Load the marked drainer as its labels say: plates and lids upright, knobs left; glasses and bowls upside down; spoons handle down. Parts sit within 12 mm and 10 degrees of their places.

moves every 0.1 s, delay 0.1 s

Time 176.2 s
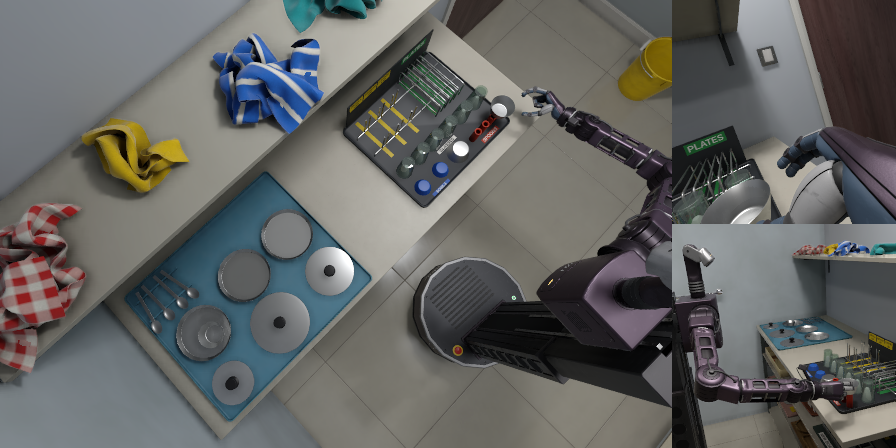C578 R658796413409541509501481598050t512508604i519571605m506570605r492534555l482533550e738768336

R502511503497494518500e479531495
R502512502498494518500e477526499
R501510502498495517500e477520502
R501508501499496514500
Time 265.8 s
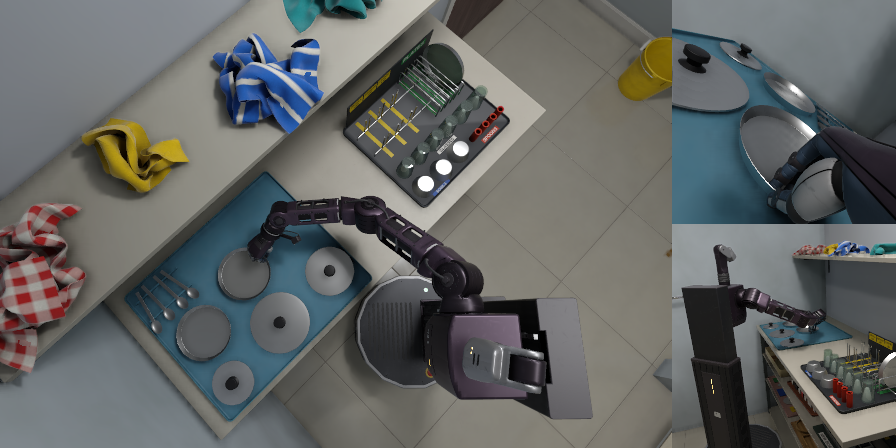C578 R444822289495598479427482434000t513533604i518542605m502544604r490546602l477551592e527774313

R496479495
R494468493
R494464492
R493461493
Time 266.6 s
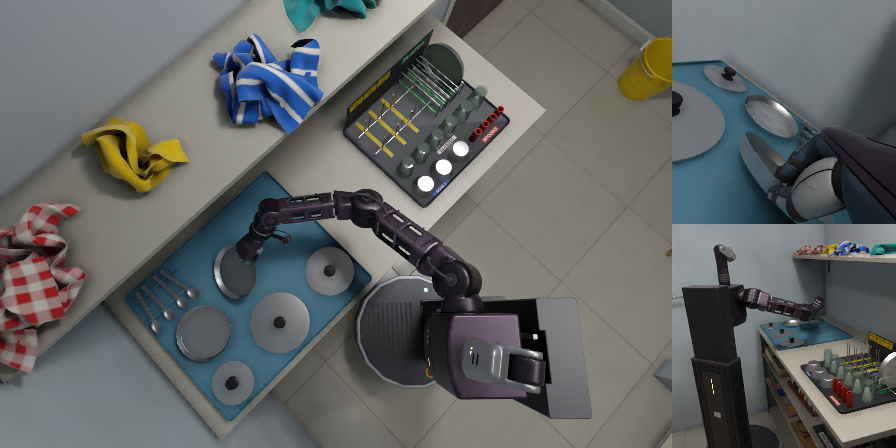C578 R440800285495598480426483435000t515537603i518546606m502543605r490544601l477551592e524764316

R524454514505502501500
R535458521507503501500
R542464525508503501500
R544467527509504501500
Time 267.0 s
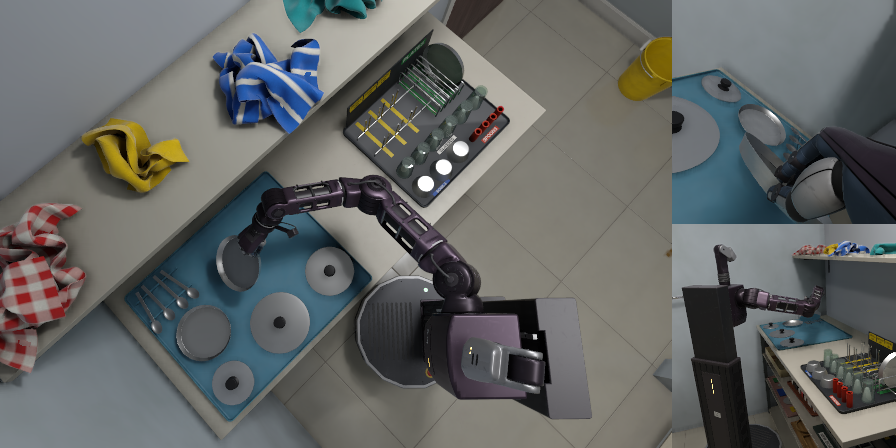C578 R448782291494599486425487435000t515537603i518546606m502543605r489544601l477551592e530756325

R544469527509504500500
R544469527510504500500
R544470528510504500500
R544471528510504500500
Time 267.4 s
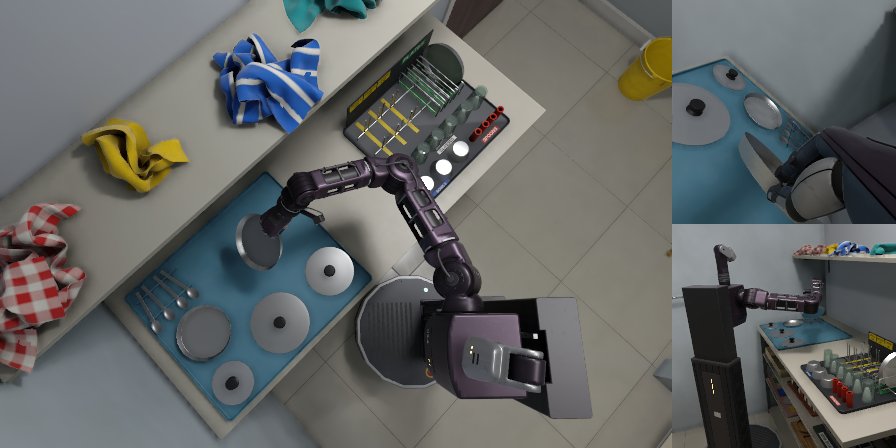C578 R465770302493600500421494439000t515537603i518546606m502543605r489544601l477551592e546747335

R544473529510504500500
R544473530511504500500
R544475531511504499500
R543476532511504499500
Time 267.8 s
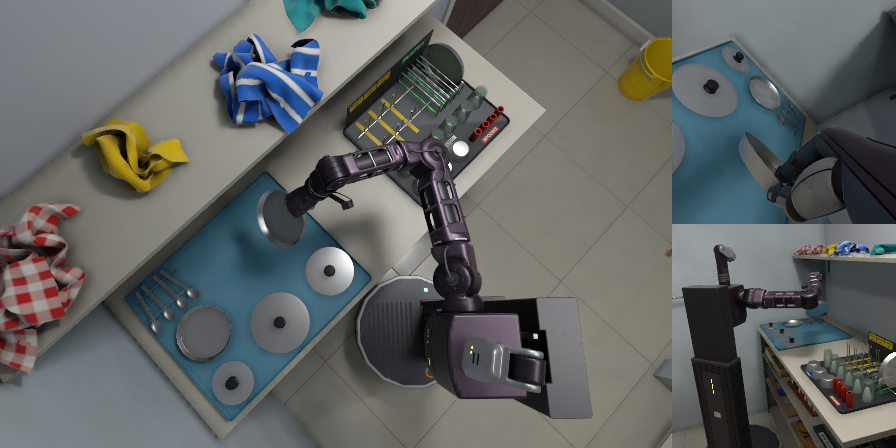C578 R482759315493599514418503443000t515537603i518546606m502544605r489545601l477551592e563736341

R543478532511505499500
R544479533512505499500e551465492
R544481534512505498500e552458485
R543482534512505498500e551459480
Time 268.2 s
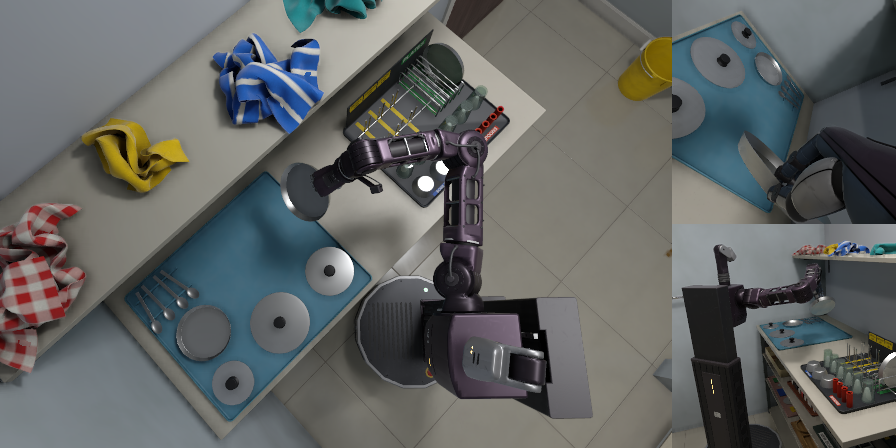C578 R500750329496595530414512450000t515537603i518546606m502544605r489545601l477551592e583724340

R543483535513505498500
R542486536513505498500
R542489537512505498500
R542491537512505498500
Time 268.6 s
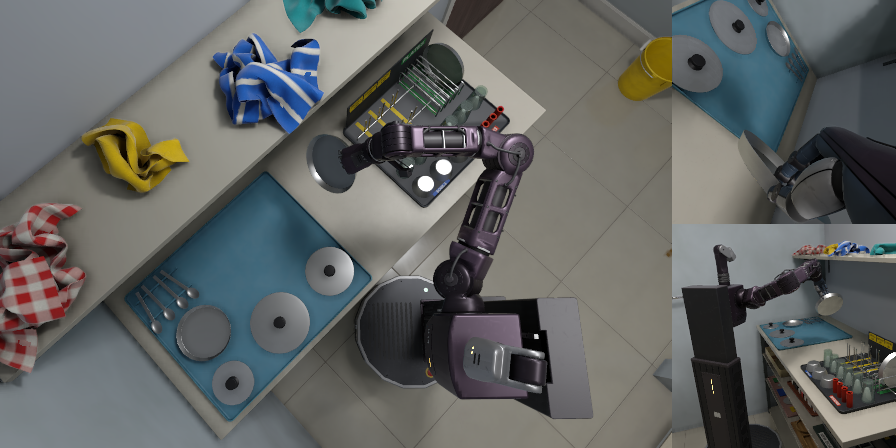C578 R518744344501589546412522459000t515537603i518546606m502544605r489545601l477551592e601711333

R542492538513505498500
R542493538513505497500
R542495539513505497500
R541496539512505497500e521509489
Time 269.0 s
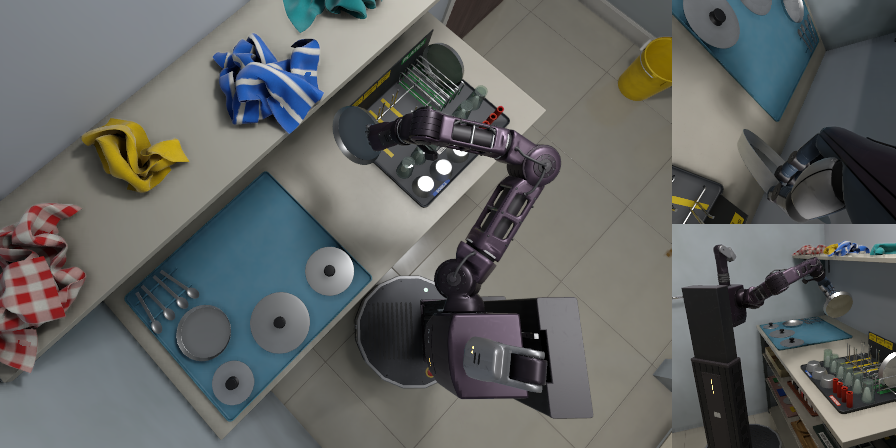C578 R535741361507580560410531469000t515537603i518546606m502544605r489545601l477551592e614710326

R540498539512505497500e518511491
R539500540512504496500
R539501541513504496500
R539502540513505496500
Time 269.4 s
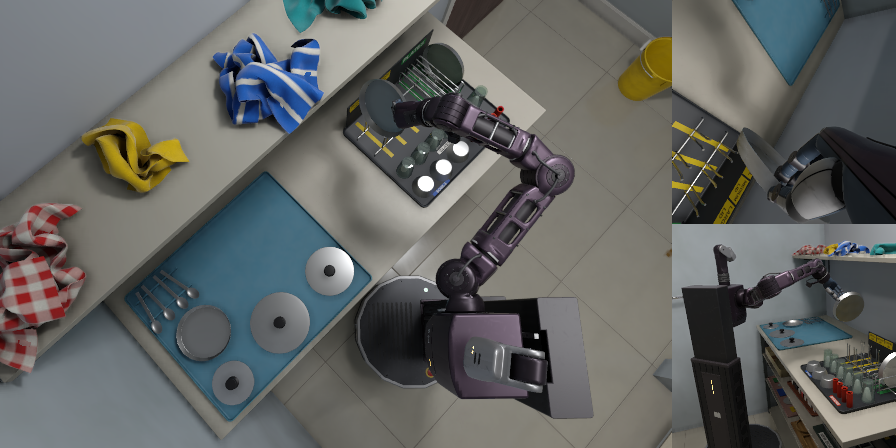C578 R552740378514569571410538481000t515537603i518546606m502544605r489546602l477551592e622714321

R539503541513505497500
R538504541512505496500
R538505542512505496500
R537506542512504496500
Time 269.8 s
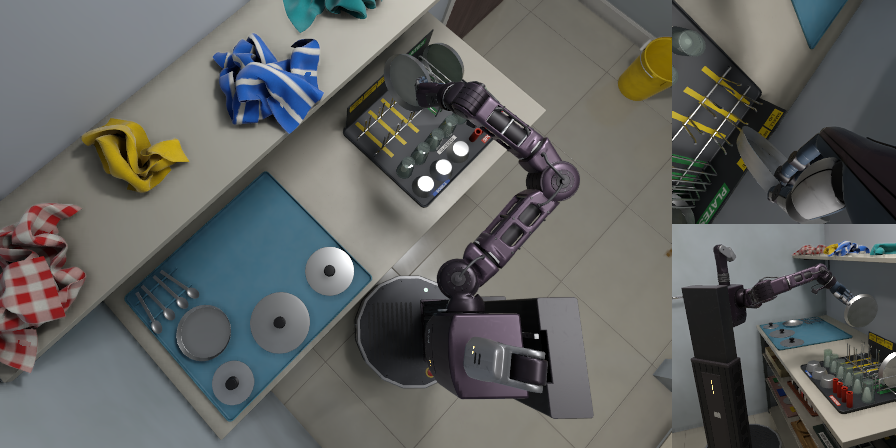C578 R568741395522555580411545493000t515537603i518546606m502544605r489546602l477551592e626717319

R537507543513504496500t504532480
R537508542513504496500t504532479
R536508542512505496500
R533507539511504497500t503532479
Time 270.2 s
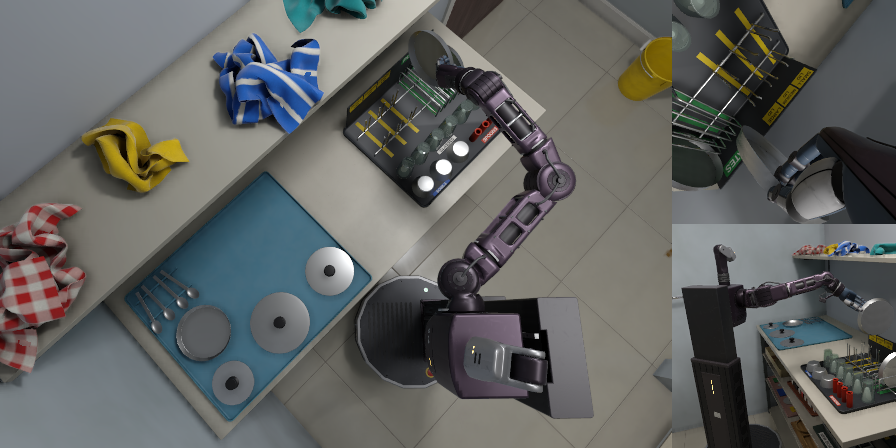C578 R584744413529540587414550506000t515537603i518546606m502544605r489546602l477551592e626722320

R528506535510504497500
R522504527508503497500t502532479
R514502518506502498500
R506500508504501499500
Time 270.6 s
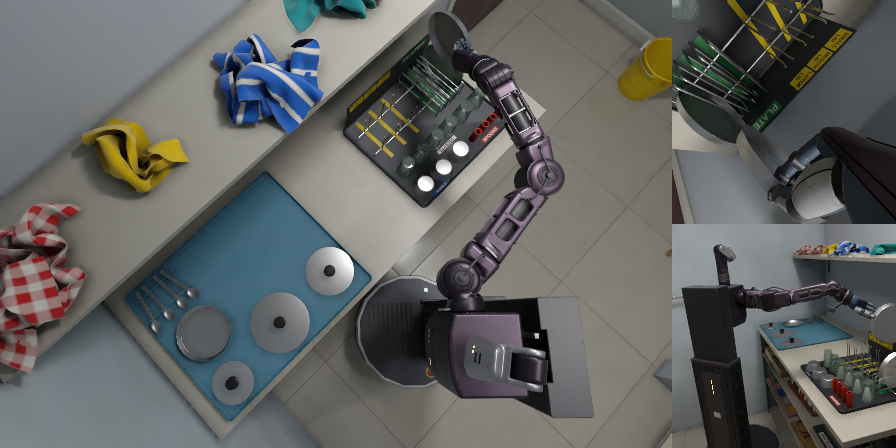C578 R598747428536528589417553517000t514537603i518546606m502545605r489546602l477551592e623727324

R500499502
hold
hold
hold
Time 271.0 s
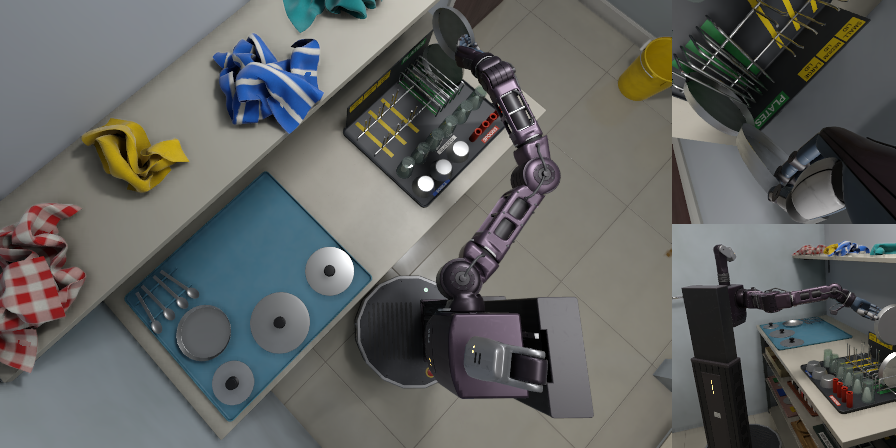C578 R599747430537525590417553519000t514537603i518546606m502545605r489547602l477551592e622728325

hold
hold
R497499497
R496498497
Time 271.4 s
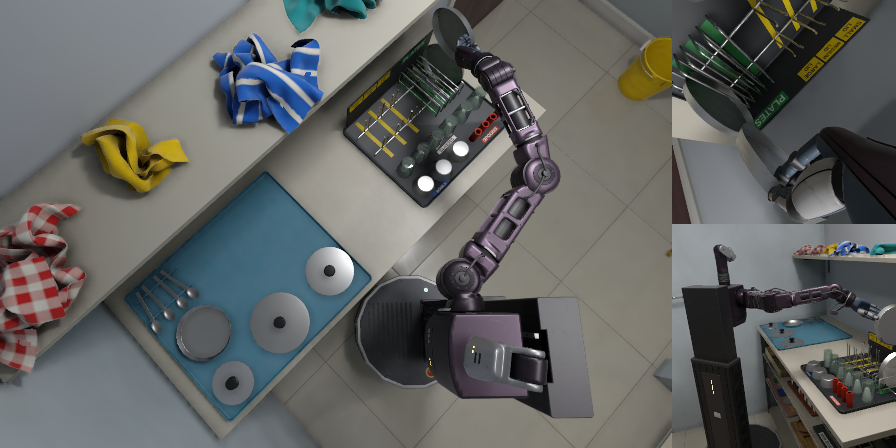C578 R599747430537525590417553519000t514537603i518546606m502545605r489547602l477551592e622728325

hold
hold
hold
R493507493501500501500
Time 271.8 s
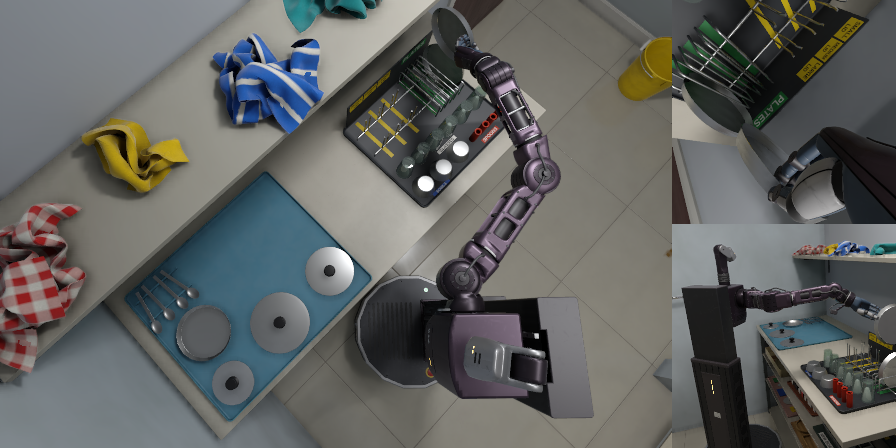C578 R599747430537525590417553519000t514537603i518546606m502545605r489547602l477551592e622728325

R488516488
R489528489
R493537493
R497543497
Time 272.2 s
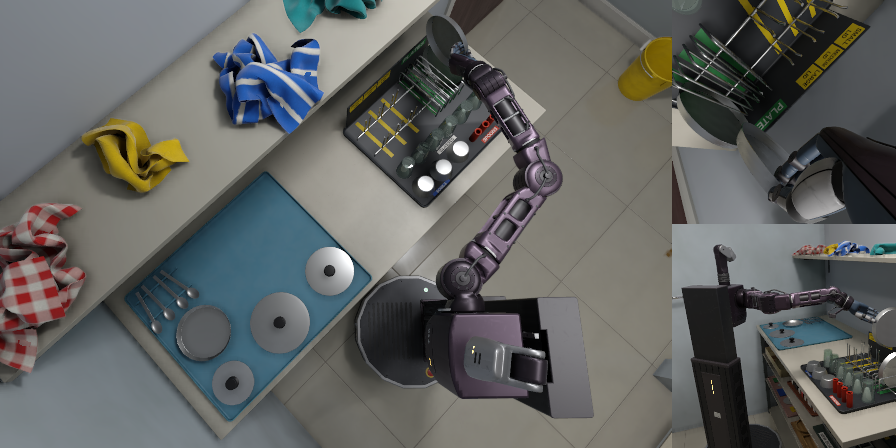C578 R596753427537525590417552520000t514537603i518546606m502545605r489547602l477551592e624730323

R498543498
R498536498e498523501
R498530497
R498522497
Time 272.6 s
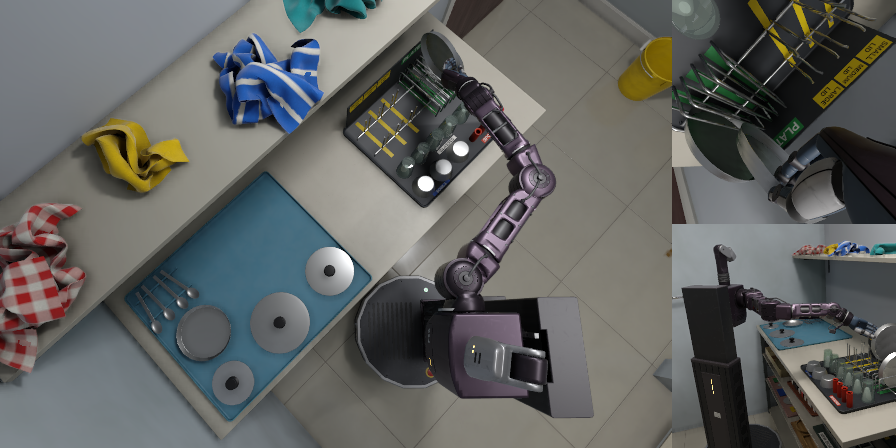C578 R595770427537525590417552520000t514537603i518546606m502545605r489547602l477551592e625739323

R498518497
R497512496500499500500
R496509496499499500500
R499507500496497499500
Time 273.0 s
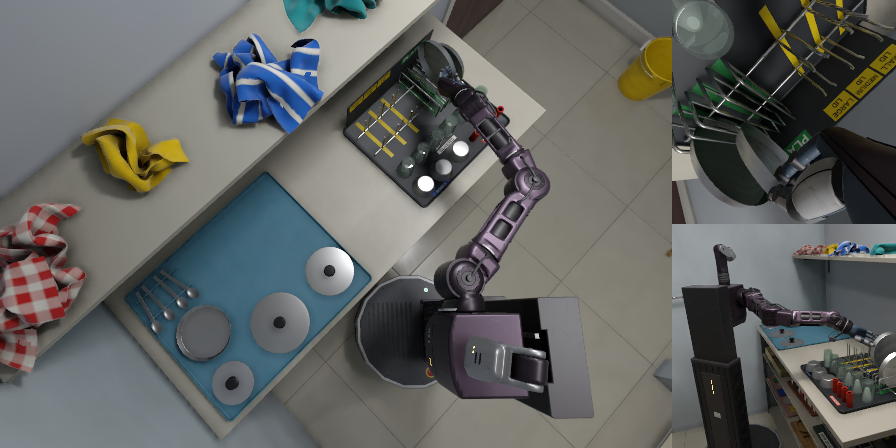C578 R595777427537525590417552520000t514537603i518546606m502545605r489547602l477551592e624744323

R503508505493494499500e491486508
R507508509491492499500e487493512
R507510510491492499500t503532479r500498499e485505511
R504512507493493500500e486513508
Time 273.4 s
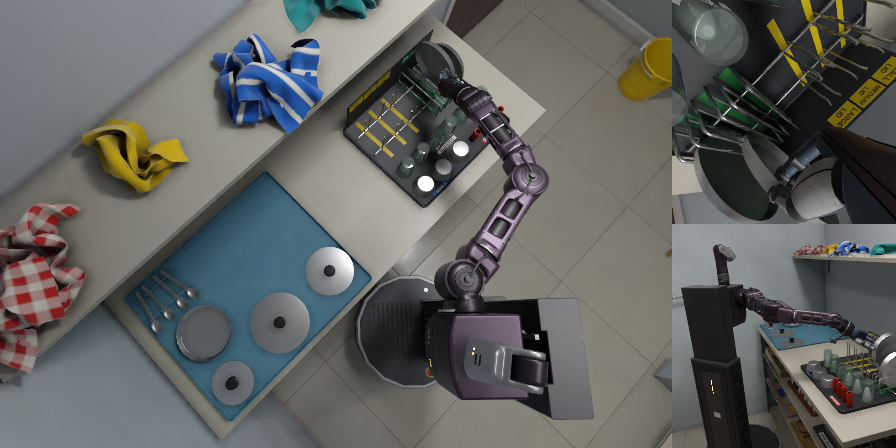C578 R596782428530532590417554509000t515537603i518546606m502544605r489545601l477551592e622740326

R502514502496495500500r501494497
R500516499t502532480
R500515499t502532479
R499510499
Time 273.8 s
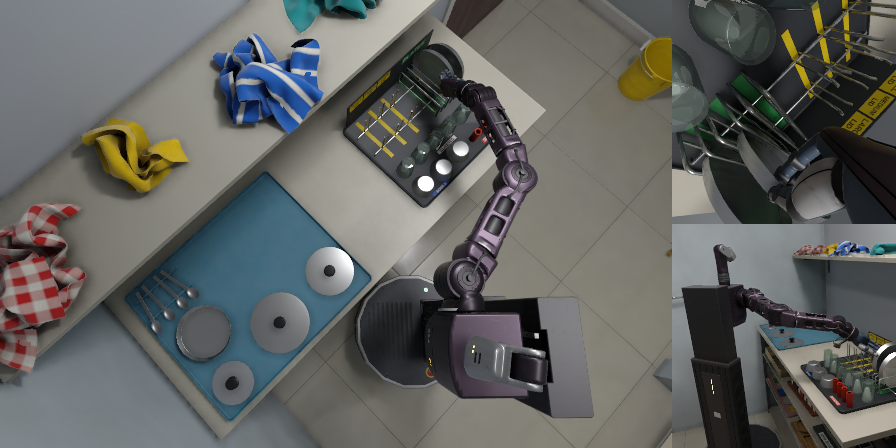C578 R597787430524538589416555499000t514537603i518546606m502545605r489547602l477551592e617745328

hold
hold
hold
hold
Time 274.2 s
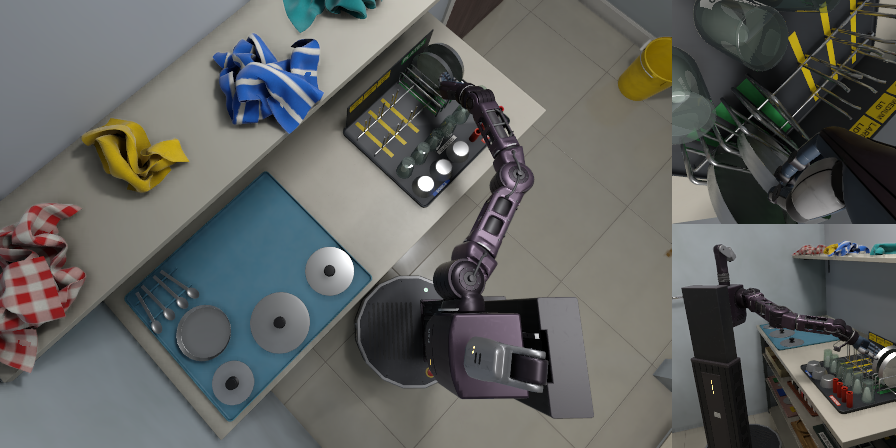C578 R598791431524538589417555499000t514537603i518546606m502545605r489546602l477551592e617747328

Rt502517492i498486495m501495498r501497499
Rt499500500i500499500m500499500r500500501
Rt500498500i500502500m500502500r500502500l500502500
Rt500496500i501505500m500504500r500504500l500505500
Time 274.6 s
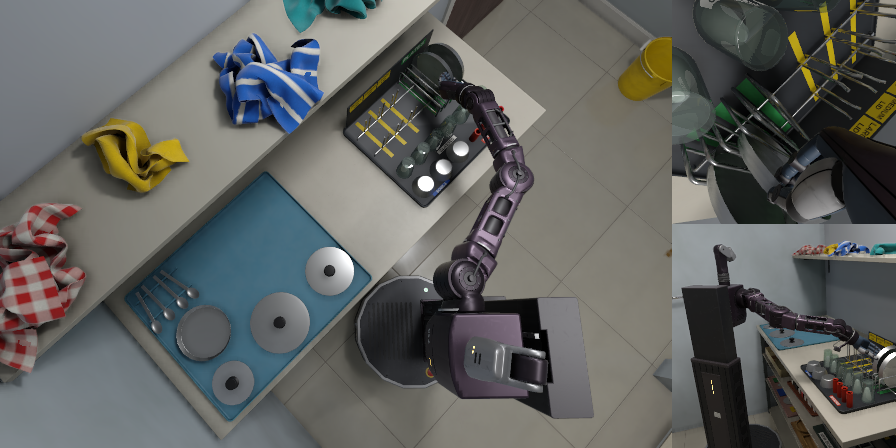C578 R598791431524538589416555499000t514536603i517547607m502545606r489547602l477551592e617747328

Rt500491500i500511500m500510500r500508499l500508500
Rt499489501i500510499m501509500r500507500l500505500
Rt498488501i500505499l500502500
Rt499496501i500500499m501502500
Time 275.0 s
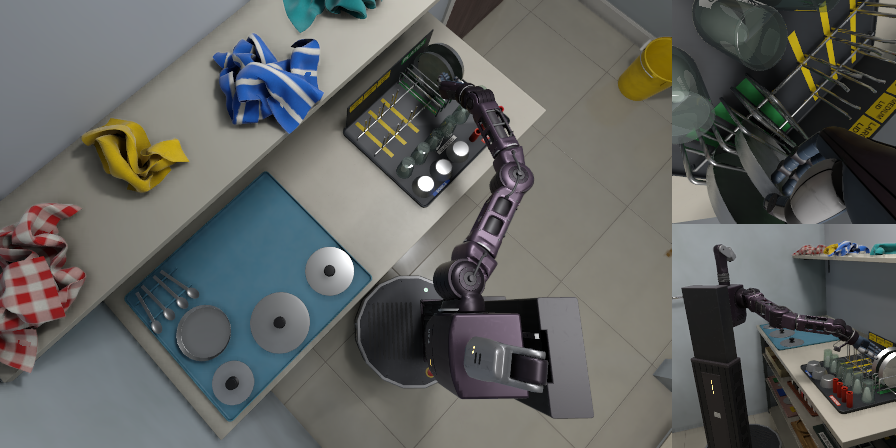C578 R598791431524538589416555499010t514529604i518554607m502551606r489552602l477556592e617747328

Rt499500500
Ri499498500
hold
hold
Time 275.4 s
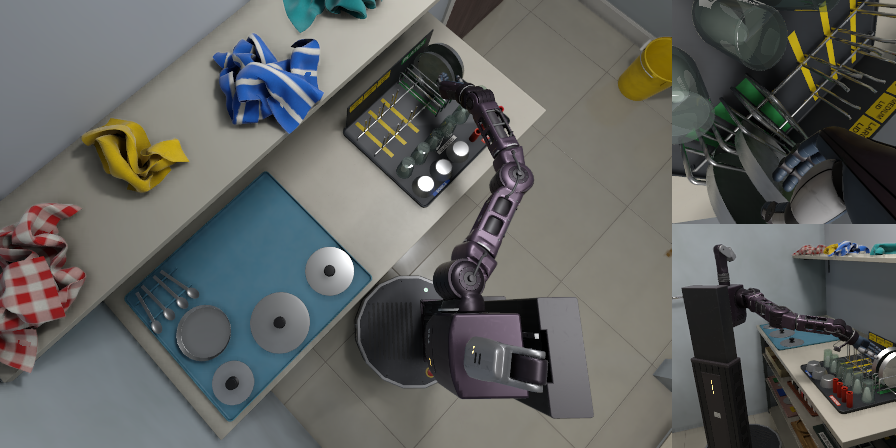C578 R598791431524538589416555499019t513523605i518555606m503555606r489555602l477557592e617747328

R496497493
R492494484
R486488475499500500500
R479479468499499501500
